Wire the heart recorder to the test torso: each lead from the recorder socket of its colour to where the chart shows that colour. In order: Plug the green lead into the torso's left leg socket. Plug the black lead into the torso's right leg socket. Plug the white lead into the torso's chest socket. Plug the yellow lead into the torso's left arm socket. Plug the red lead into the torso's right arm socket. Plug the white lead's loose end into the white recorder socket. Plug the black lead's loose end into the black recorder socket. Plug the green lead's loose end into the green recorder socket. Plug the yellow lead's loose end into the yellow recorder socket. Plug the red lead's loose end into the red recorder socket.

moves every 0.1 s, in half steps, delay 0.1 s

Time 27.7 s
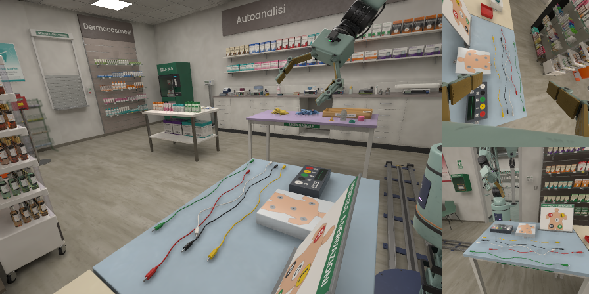C518 R570517459432573488443459571176e698369433

hold
B500500504
B500500514
B500500528
B500500542
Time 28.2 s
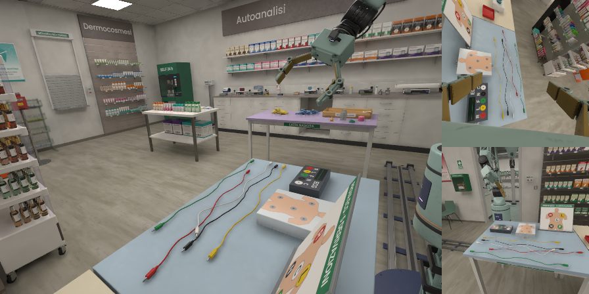C518 R569517456433573486441459570176e698369433

B500500554
B500500564
B500500572
B500500577
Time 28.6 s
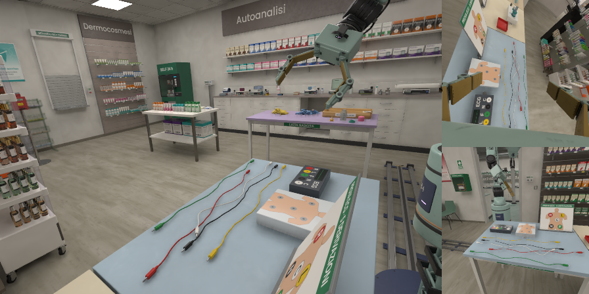C518 R566517431436573476431459560176e697369429

B500500579
B500500578
B500500574
B500500567
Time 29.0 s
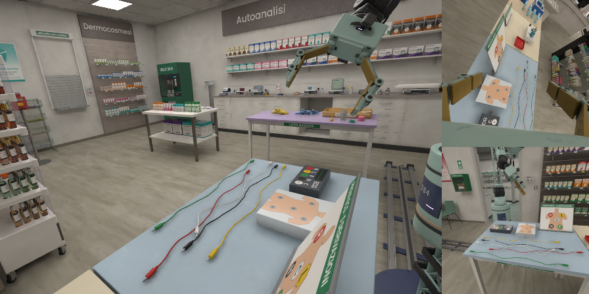C518 R567517395443573463420459543176e695369423

B500500558
B500500546
B500500533
B500500519
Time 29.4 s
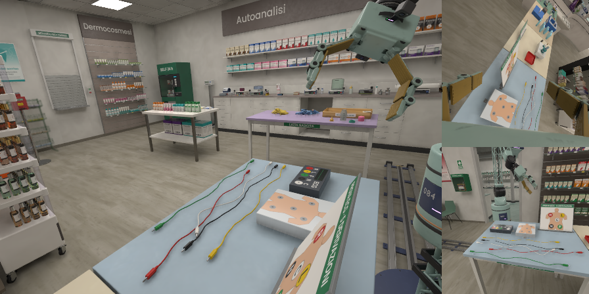C518 R573517372449573454414459530176e695369419

hold
hold
hold
hold
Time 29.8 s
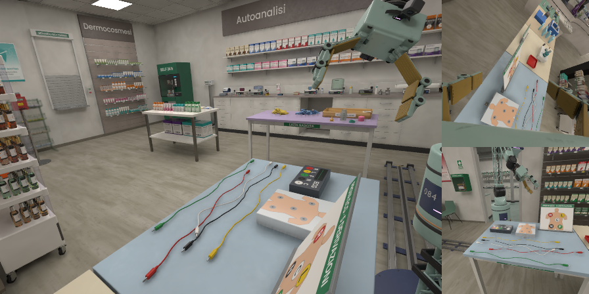C518 R574517369450573453413459528176e695369418

hold
R479510506498502498460
R453520513496502496460
R424532520491502493460
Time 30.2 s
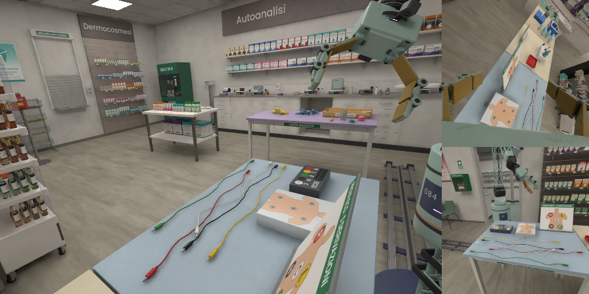C518 R571518369450572452413460529169e693369418

R410538525489504493460
R400542528489506493460
R400544528489506495460
R402542528488506497460
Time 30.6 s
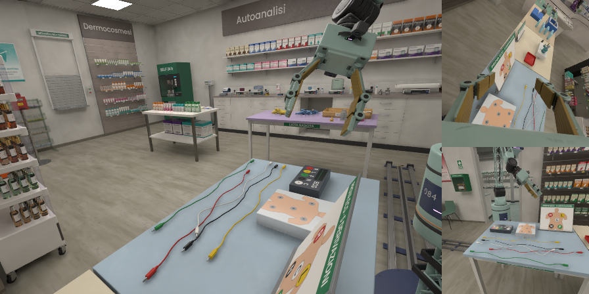C518 R553527374454572448411468533112e670374419

R402544528488506497460
R400544528488506499460
R402544528488508499460
R402544530488508499460
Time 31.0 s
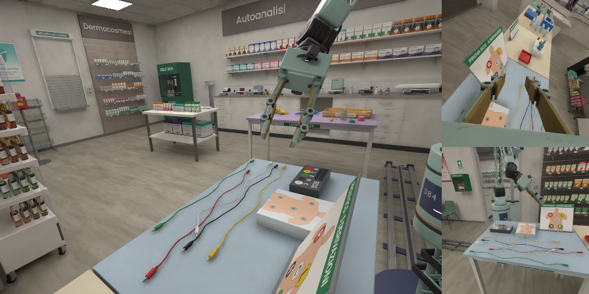C518 R533536380456569443411474538054e646383424

R402544528488508499473
R400546528488508499500
R402546528486508499500
R402546528486508501500
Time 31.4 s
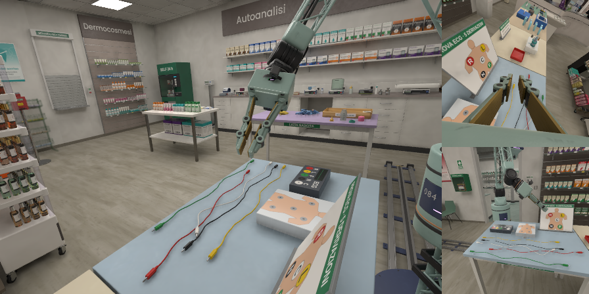C518 R513545386456565439412481543020e625395430

R402546530486508501500
R404548528488508501500
R404548528488508501500
R402546528486508501500
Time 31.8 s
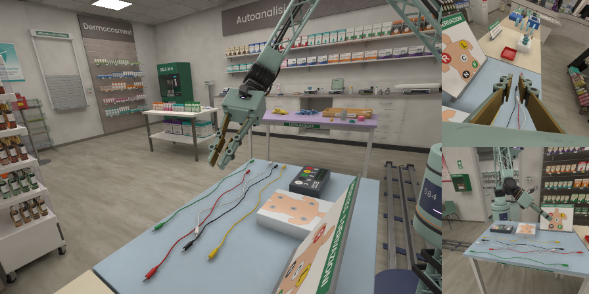C518 R493555393455560434413487547020e606410436

R402546528486510501500
R402548528486510501500
R402548528486510501500
R400550530486510501500
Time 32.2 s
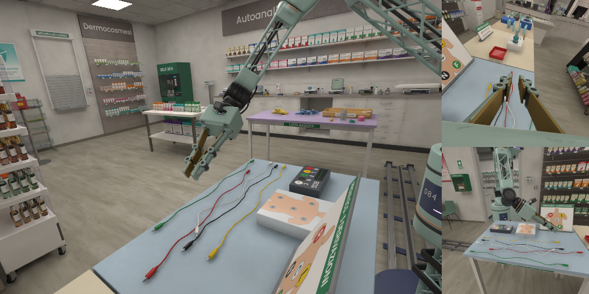C518 R474565399454555431415493551020e591427443

R406546527486510501500
R418538522488508503500
R434532519490508503500
R453520513492508503500
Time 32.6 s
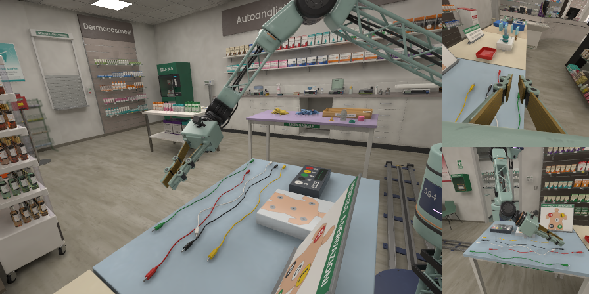C518 R456575404453550427416499554020e578446448

R469512507
R482506502498506504500
R490502501
R494502501
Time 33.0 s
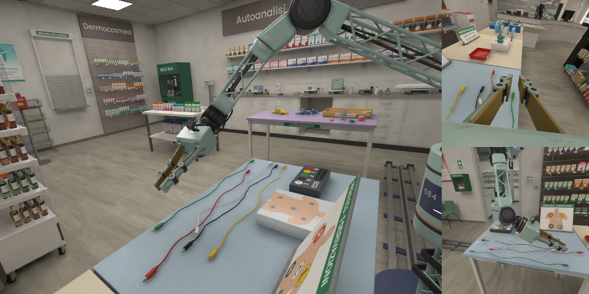C518 R450578406450547427418500557020e574454450

hold
hold
hold
hold
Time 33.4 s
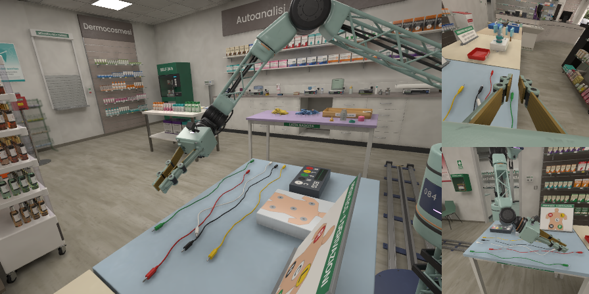C518 R450578406449547428418500557020e574454450

R500508500e500510500
R500524500e500526500
R500544500e498544500
R500554498e496552502
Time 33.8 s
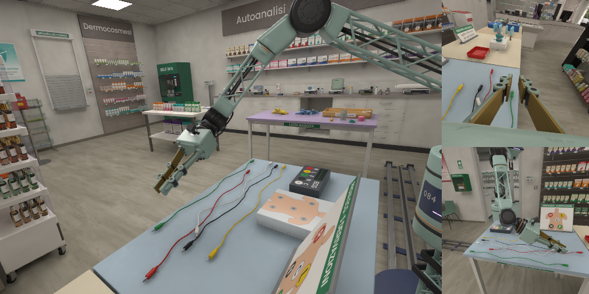C518 R450581406449547428418500558020e574456450

R500554500e496552502
R500548500e498548502
R500546500e500546502
R500540500e502542500
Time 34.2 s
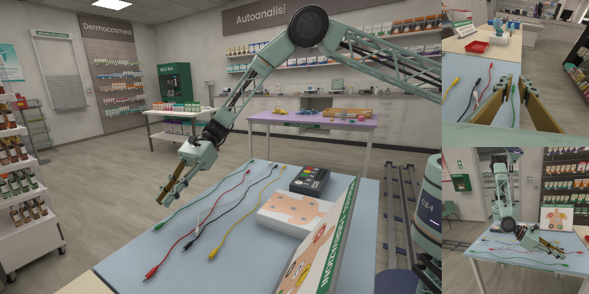C518 R450592406449547428418500558020e573467450

R500526500e504532500
hold
hold
hold
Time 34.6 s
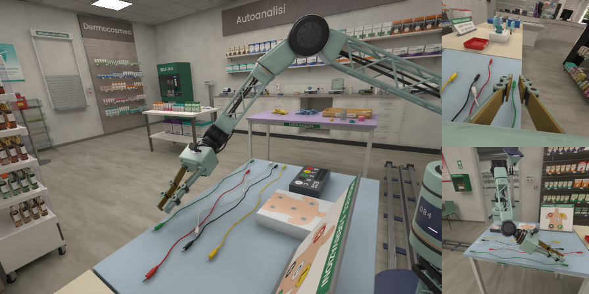C518 R450596406449547428418500558020e574473450

hold
hold
R491512487
R483524476
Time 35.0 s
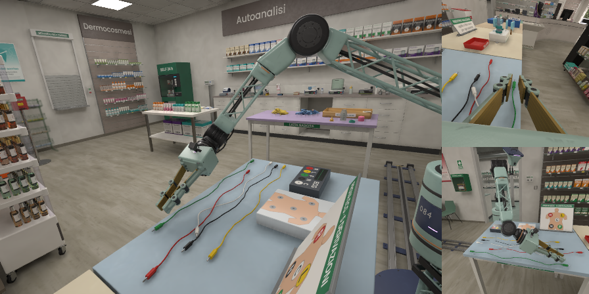C518 R450596406449547428418500558020e574473450

R481536474
R488534483498502500500
R495532492
R500532496
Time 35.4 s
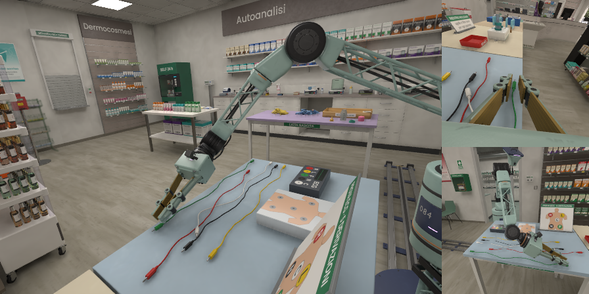C518 R446603402449547428418500558020e571478447

R500524498
R500514500
R500504500
hold
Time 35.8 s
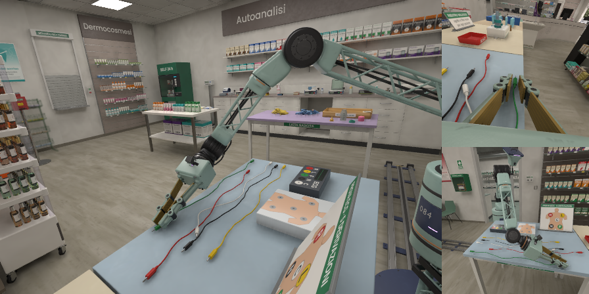C518 R446607401449546428418500558020e569482447

R500502500
R500502500500500500480
hold
hold
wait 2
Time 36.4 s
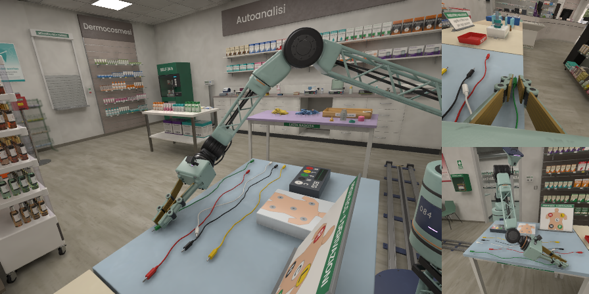C518 R446607401449546428419500558012e569482448

hold
hold
hold
R502482498502498498500
R508462497506498497500
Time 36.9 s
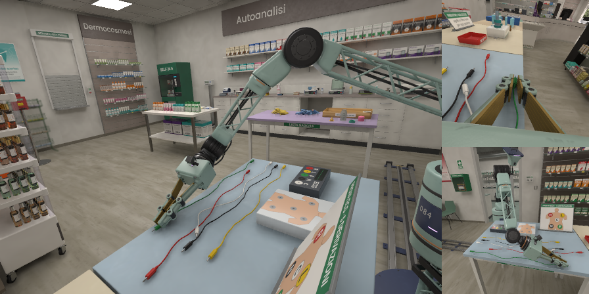C518 R446607401449546428419500558011e569482448

R527450491516492496500
R549454485527486493500
R559466486533482491500
R561474492537482490500
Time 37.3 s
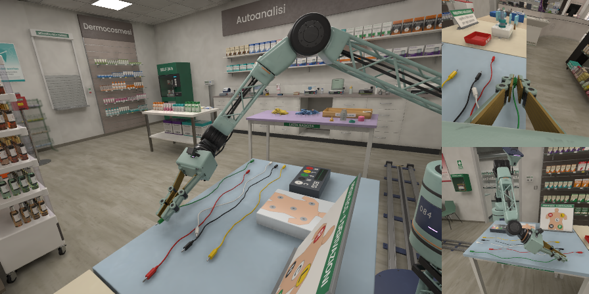C518 R451599400453554430416496554011e574471444

R562480496537482490500
R566480493537482490500
R570480493537484488500
R574480493539484488500
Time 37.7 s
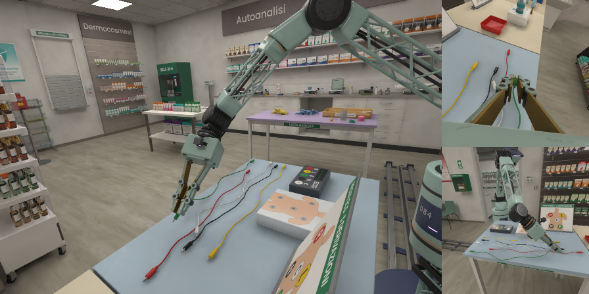C518 R464594398463571440410489542011e583455437

R577480490539482488500
R579480490539482488500
R580482492537482488500
R580482492537484490500
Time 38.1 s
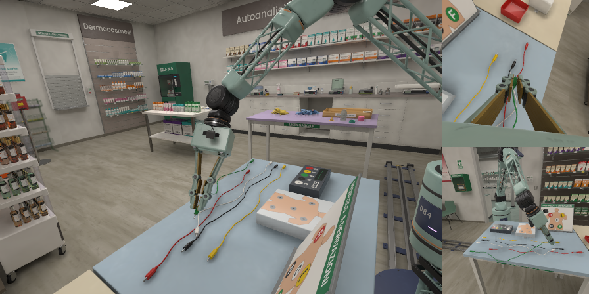C518 R480590396473586457405485529011e593442427

R580480494537484490500
R582480494539482492500
R582480494539482492500
R582482494539482492500
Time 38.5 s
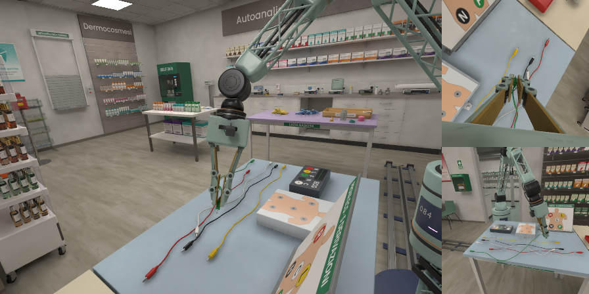C518 R496586395481595476402484514011e604430417

R582482496539484490500
R580484496537484492500
R580486498537484492500
R578488500539484492500
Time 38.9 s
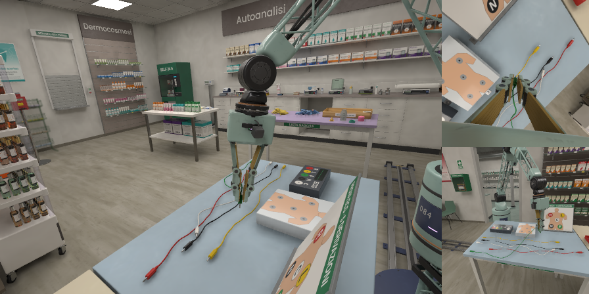C518 R513583394485599499401485498011e614422407

R575490503540484494500
R571494503538484494500
R567498505538482494500
R557504510536482494500
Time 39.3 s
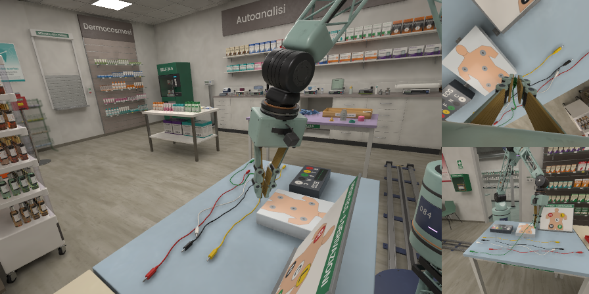C518 R528581394487597522402490483011e622417397

R544514516532484495500
R528522521524488496500
R512526519514492497500
R504522518508496499500
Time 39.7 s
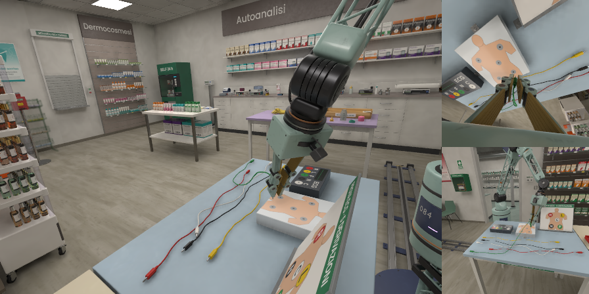C518 R538583397485591540405497470011e624418389

R499514512
hold
R498502502
hold
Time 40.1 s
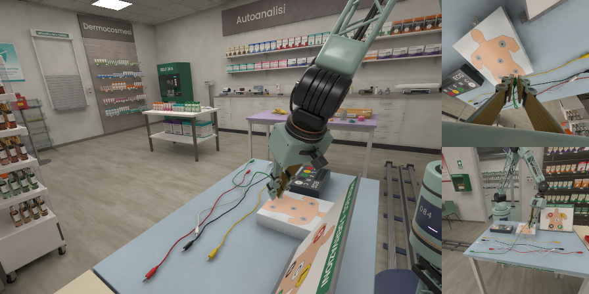C518 R538586399485589543405499469011e622419388

hold
hold
R500510498498500498500
R500520498494500499500
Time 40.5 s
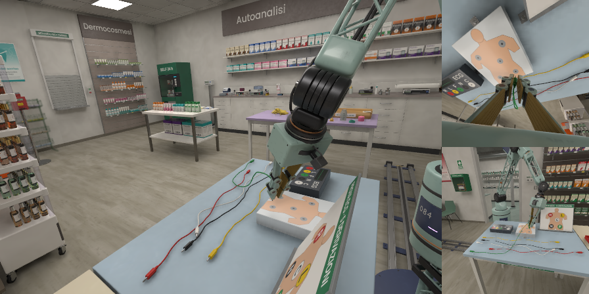C518 R538586399485589543405499469011e622420388

R500526500
R502522502
R502518500500500500500
R500516500
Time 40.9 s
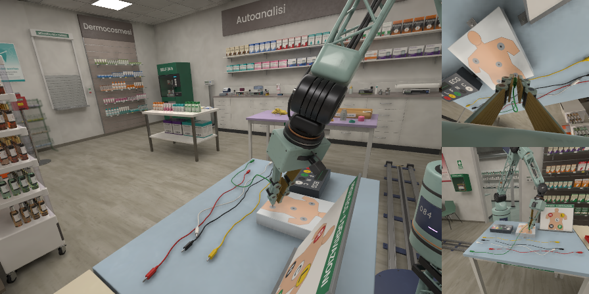C518 R538591399485590540405499469011e619421388

R500510498
hold
hold
R500510500
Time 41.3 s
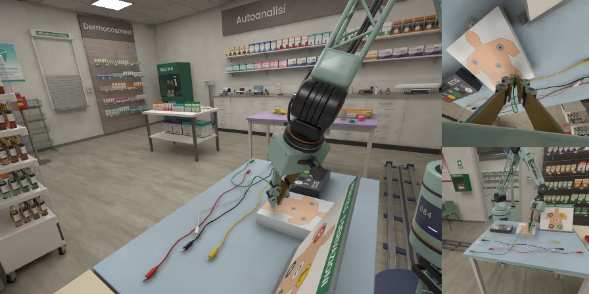C518 R538593399486590541405499469011e618423387

R500520500
R500526500
R500526498
R500524500
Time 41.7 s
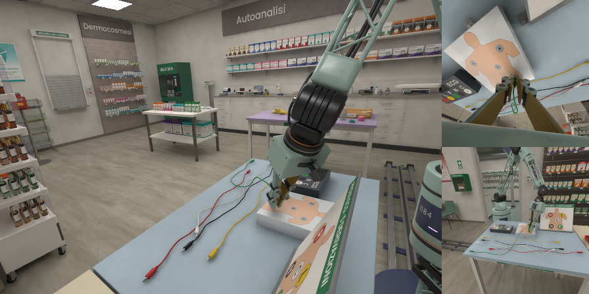C518 R538595399485590542405499469011e617424387

R500516500496500498500
R500516500
hold
R500514500
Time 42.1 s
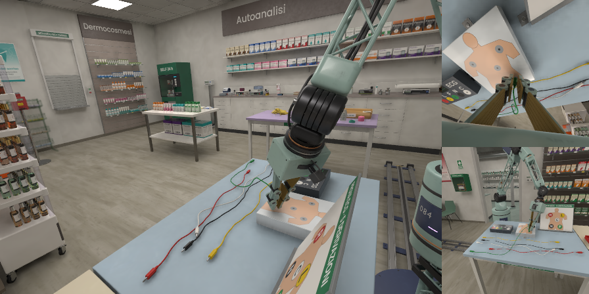C518 R538595399486590542405499469011e616424386

R500506500
R500500500
R500498500
hold
hold
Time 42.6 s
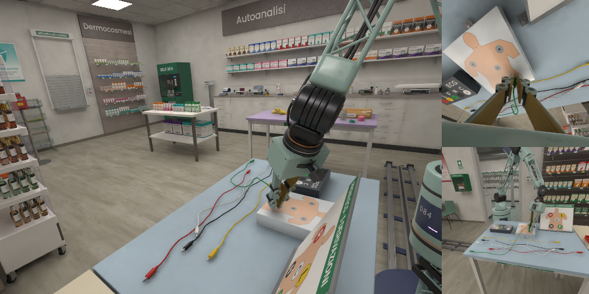C518 R538595399486590540405499469011e616424387

R500500500500500500513
R500496498500500500517
R503478488
R504454478496502500500
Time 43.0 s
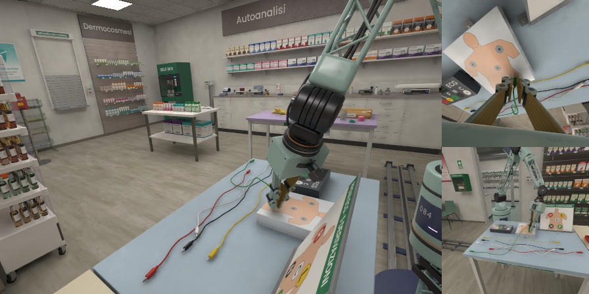C518 R538595399486590540405499469014e616424387

R499446470484510500500
R485456469472518499500
R471468473466520499500
R463476476462520500500
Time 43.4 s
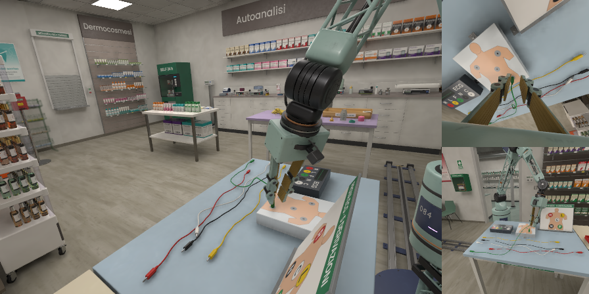C518 R537585393489595530403496477028e622419390

R456484480462520502500
R448488485460518504500
R446494487460516504500
R445500493458516504500
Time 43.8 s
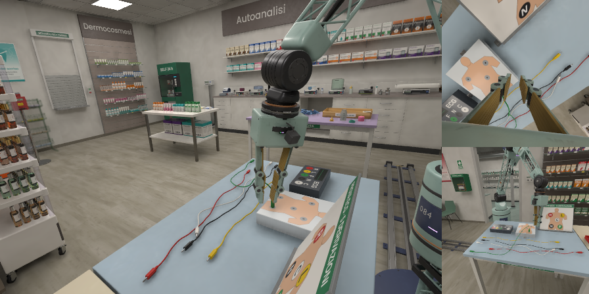C518 R528582389490599507401490492028e622417399

R443506494458516504500
R441510498458516506500
R440512500458516506500
R438510500460516506500
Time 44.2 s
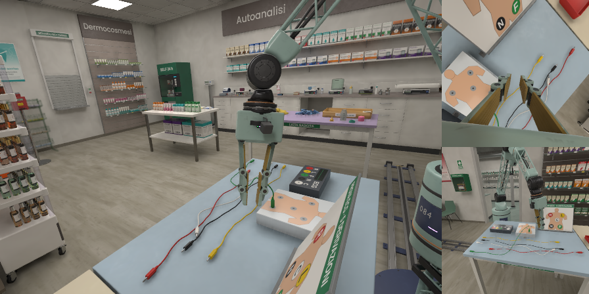C518 R517583388487598482401488506028e616421410

R438508500461518508500
R440512498461518508500
R440512500459518508500
R440514500459518508500
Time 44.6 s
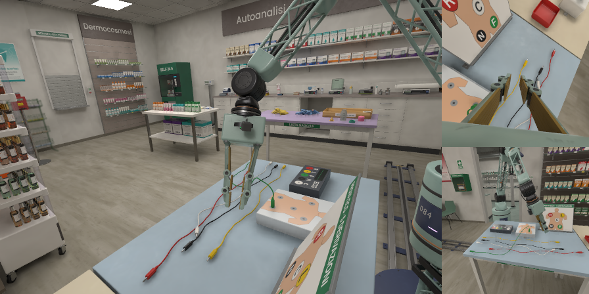C518 R504585387481590460403488521028e608427419

R442512500459518510500
R442514500461518512500
R440518500461518512500
R442518500461520510500
